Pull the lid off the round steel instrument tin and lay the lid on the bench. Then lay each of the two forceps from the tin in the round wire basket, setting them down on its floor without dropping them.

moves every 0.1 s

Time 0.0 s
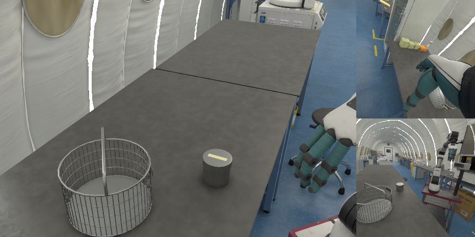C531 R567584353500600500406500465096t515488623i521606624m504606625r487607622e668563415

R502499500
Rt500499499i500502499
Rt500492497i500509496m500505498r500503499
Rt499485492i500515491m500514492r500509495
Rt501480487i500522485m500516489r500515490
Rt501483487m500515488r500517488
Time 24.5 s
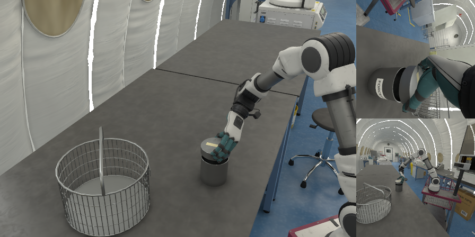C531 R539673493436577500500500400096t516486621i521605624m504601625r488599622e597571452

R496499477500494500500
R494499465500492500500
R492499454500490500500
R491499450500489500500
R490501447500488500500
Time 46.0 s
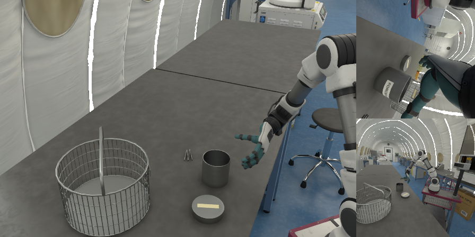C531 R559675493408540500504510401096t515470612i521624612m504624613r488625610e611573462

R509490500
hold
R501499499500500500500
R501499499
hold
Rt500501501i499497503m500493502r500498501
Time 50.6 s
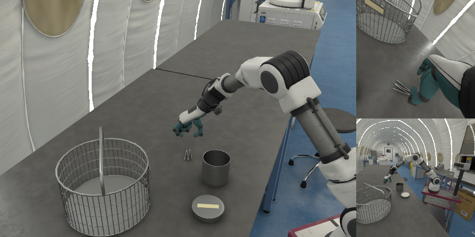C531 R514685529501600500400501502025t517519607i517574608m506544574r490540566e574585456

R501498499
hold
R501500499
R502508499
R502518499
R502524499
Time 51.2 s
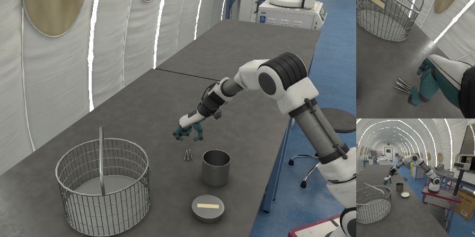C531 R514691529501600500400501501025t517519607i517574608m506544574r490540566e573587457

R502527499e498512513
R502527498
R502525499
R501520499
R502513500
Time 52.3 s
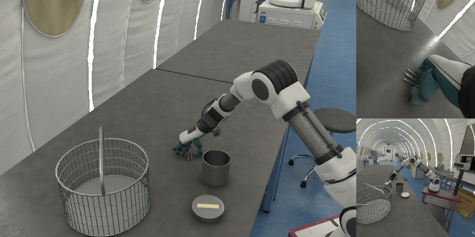C531 R515708528500600500400500501025t517519607i517574607m506544574r490540566e570595464

hold
hold
R501499500t501503500i501495501
hold
Ri500496501
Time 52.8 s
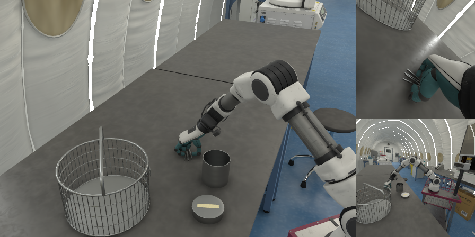C531 R515708529500600500400500501015t517525607i518566608m506544574r490540566e570595464

Rt500502500i500495500
Rt500503500i500495500
Rt500504500i500495500
Rt500504500i500495501
Rt500500499i500499500
Rt500502498i500498498m500500498r500500498
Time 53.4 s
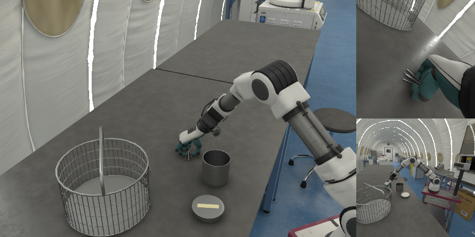C531 R515708529500600500400500501009t517528607i518561608m506544574r490540566e570595464

Ri501497498m500500497r500500497
Rt501504499i501496499m500500497r500500497
Rm500500497r500500497
Rt500503499m500500497r500500497
Rm500500497r500500497
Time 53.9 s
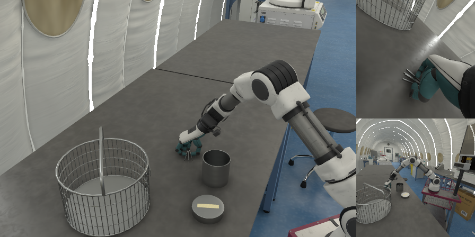C531 R515708529500600500400500501008t518530607i518562608m506544570r490540561e570595464

Rm500500497r500500497
Rm500500497r500501498
Rm500500497r500501498
R501498499r500501499
R501494499r500501499
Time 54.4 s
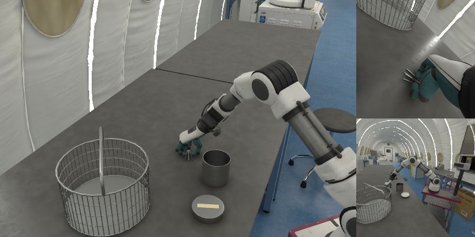C531 R515708529500600500400500501008t518530607i518562608m506544565r490541558e570595464

R501491499i500495498
R501490499
R501488500i501495497
R501485500t500501499
R501480499
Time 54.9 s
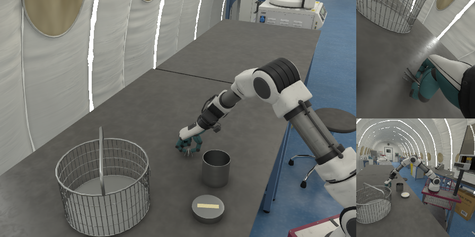C531 R515703529500600500400500501007t518530607i518561608m506544565r490542558e571592462

R501474499i501496498
R501472500
R501477500
R501485500
R501493499
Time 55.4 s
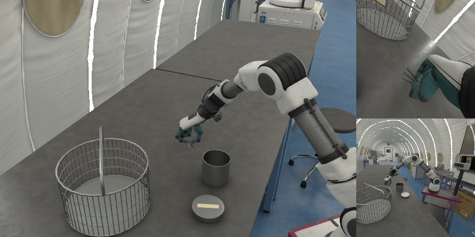C531 R515692529500600500400500502007t518530607i518561608m506544565r490542558e572588458

hold
hold
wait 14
Rt499502498
hold
hold
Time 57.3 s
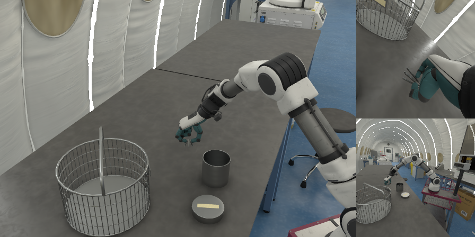C531 R515692529500600500400500501007t518530607i518561608m506544565r490542558e572587458

hold
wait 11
R500488497
R498477495
R496466492
R495459491e508484485
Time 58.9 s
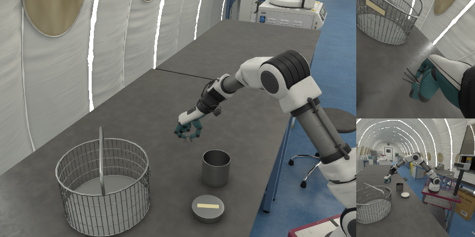C531 R513683527500600500400500501007t517530607i518561608m506544565r490542558e573584454

R493453487
R491452484500499500500
R486455479500498499500
R482460474500498498500
R477468468500497497500
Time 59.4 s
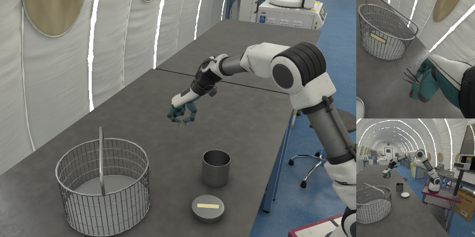C531 R506660517502600500400502499007t517530607i518561608m506544565r490542558e577575442

R475476464500496497500
R473483462500496496500
R472486460500496496500
R473489460500496496500
R472489459501495496500t500502498e491500483
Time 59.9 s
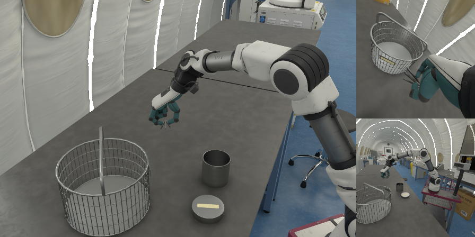C531 R491651495509600501401510492007t517530607i518561608m506544565r490542558e572573429

R472489459501495496500e490502485
R471489459500495496500t500502499e487504485
R471490458500495496500e485506485
R473491461500496496500e485507486
R475495465500496496500
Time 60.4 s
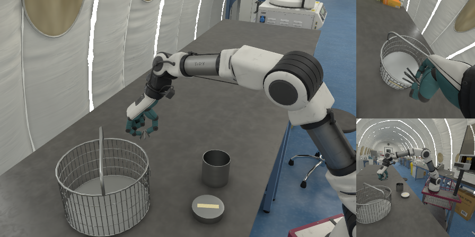C531 R476646473517598503403518483007t518530607i518561608m506544565r490542558e566574420

R478501469500497497500
R486508480500498499500
R495511491
R500507498500500500500
hold
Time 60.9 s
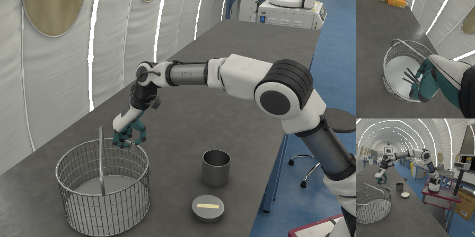C531 R469650464521598504404521480007t518530607i518561608m506544565r490542558e561577417

hold
R501498499
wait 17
Rt500502498
hold
hold
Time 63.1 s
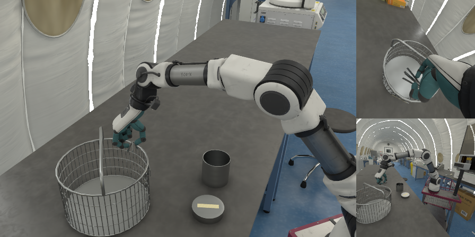C531 R469651464520598504404521480007t518530607i518561608m506544565r490542558e561577417

hold
hold
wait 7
R499508499
R495521499
R492534498
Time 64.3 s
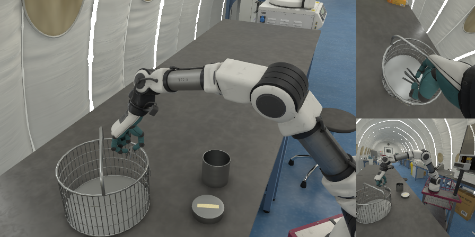C531 R467657464520598504404521480007t518530607i518561608m506544565r490542558e559579417

R490541498e484515506
R488543497500500501500e484517508
R486543497500500503500
R483540496500500505500
R481535496499500506500
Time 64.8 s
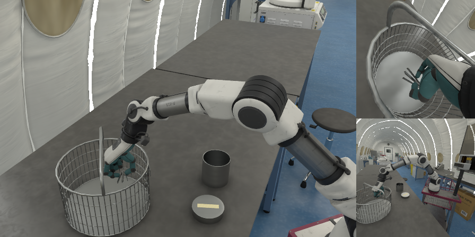C531 R458681462516599503403517480007t518530607i518561608m506544565r490542558e550588420

R477533496499500507500
R474531497499500507500
R472528496499500507500
R471525497499500508500e486526515
R474521497499500507500e488524515
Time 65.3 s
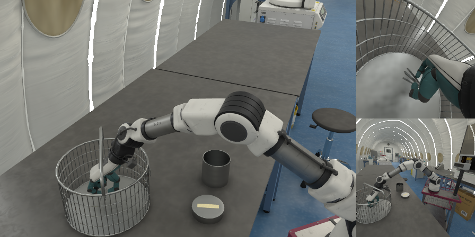C531 R442698461504600501402504479007t518530607i518561608m506544565r490542558e542601426

R481517499499500505500
R489514498
R496511499500500502500
R499509499
R501509500t499501499i500497498
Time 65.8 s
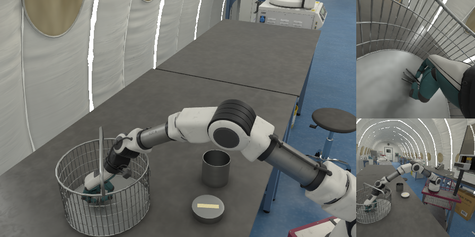C531 R437706460500600500402501479007t518531607i518561608m506544565r490542558e538608429

R501505499t500500499i500499500
Rt500499501i500501500
Rt500496501i500503500
Rt500494501i500505500
Rt499493499i499510500m500499504r500499504
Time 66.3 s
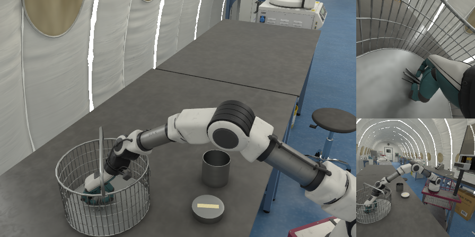C531 R437707460500600500402500479013t518527606i518565607m506544565r490542558e538609430

Rt499491500i499510500m500500506r500499505
Ri498509501m500500506r500499506
Rt499498501i498506501m500500505r500499505
Ri499503501m500500504
Rt500504499i500497500m500500501r500500501
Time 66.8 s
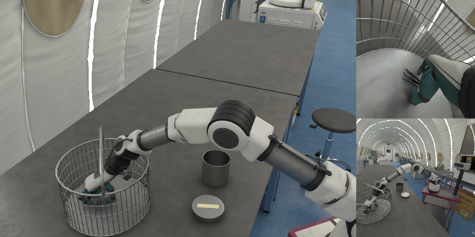C531 R437707460500600500402500479023t516520607i516574607m506543573r490540565e538609430

Rt500504499i501495500m500500497r500500497
hold
R501497500t500502500i500497500m500500497r500500497
R502489500t500499501i499501501m500500504r500500503
R504479499m500500504
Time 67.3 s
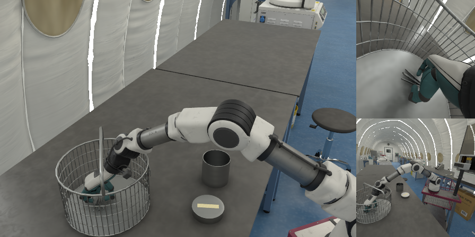C531 R438705460500600500402500479018t517524606i517570607m506543572r490540564e538608429

R512473500500500498500i500502501
R521472501501500495500
R531469502501500494500
R537465502501500492500e519470489
R537461504502500491500e519473489
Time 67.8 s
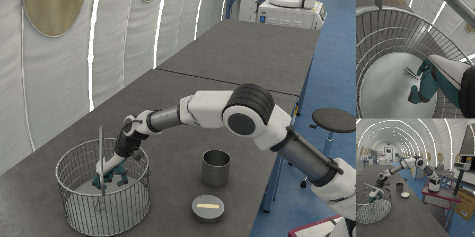C531 R452689461510599502403511479020t517523607i517571608m506543574r490540566e545595424

R533457504502500491500
R528454504501500493500
R524452504501500494500
R521448504
R517446502e519482496
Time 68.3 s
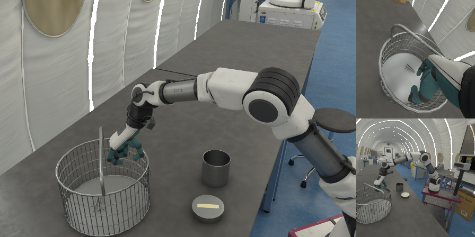C531 R466663464520598504404520480020t517523607i517571608m506543574r490540566e556582418

R517446503e519483499
R517449502e517486499
R518451502
R518456503
R514468502
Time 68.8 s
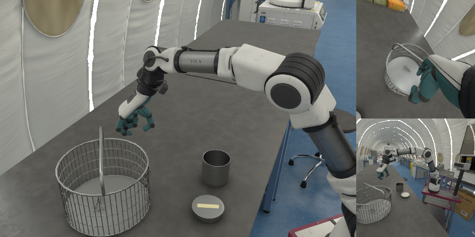C531 R474638466520598504404520480020t517523607i517571608m506543574r490540566e566573417

R510479501
R506487500
hold
hold
hold
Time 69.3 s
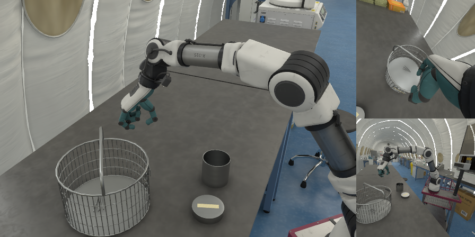C531 R476634466520598504404521480020t517523607i517571608m506543574r490540566e568572416

hold
hold
hold
hold
hold
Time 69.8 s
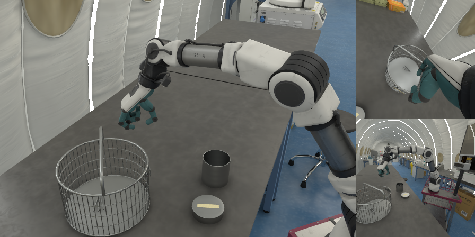C531 R476634466520598504404521480020t517523607i517571608m506543574r490540566e568572417

done
